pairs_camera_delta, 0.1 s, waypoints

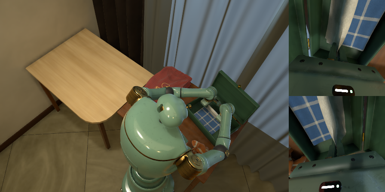R 561 177 1673, 15 43 89, 82 -56 13, 4. L 475 71 1752, 15 44 89, -82 56 -14, 7. Base. Camera 1615, 2 -54 -84

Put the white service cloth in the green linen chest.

R: position x=-24 y=+26 z=+12 rotation rx=+0.3 ry=+0.3 rz=+0.0 grip=-4 | L: position x=-22 y=+23 z=+11 rotation rx=+0.3 ry=+0.3 rz=-0.2 grip=-2 | base forward=+0 left=+1 turn_left=+0.0
